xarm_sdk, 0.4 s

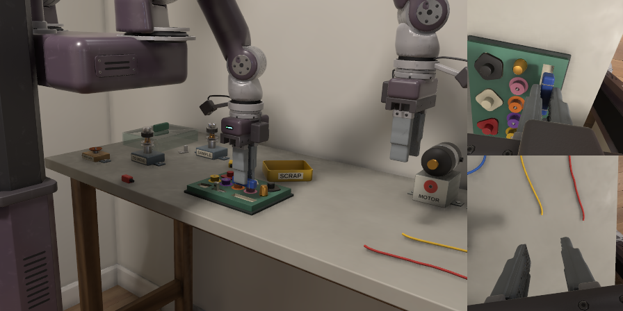R 296 -543 159, 0 0 -100, -100 2 0, 40. L 233 -252 64, 0 0 -100, -100 2 0, 13. Base. Camera -478 -793 356, 75 60 -27, 63 -78 2
right.set_servo_cartesian([296.4, -543.2, 158.6, 180.0, 0.0, -91.2])
right.set_gripper_position(362)
left.set_servo_cartesian([232.7, -252.1, 64.3, -179.7, -0.2, -90.9])
left.set_gripper_position(117)
base.move(0.0, 0.0, 0.0)

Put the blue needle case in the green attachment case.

right.set_servo_cartesian([296.3, -543.3, 158.6, 180.0, -0.1, -91.2])
left.set_servo_cartesian([232.8, -252.0, 38.7, -179.8, 0.0, -91.0])
left.set_gripper_position(3)
base.move(-0.2, -0.1, 0.0)
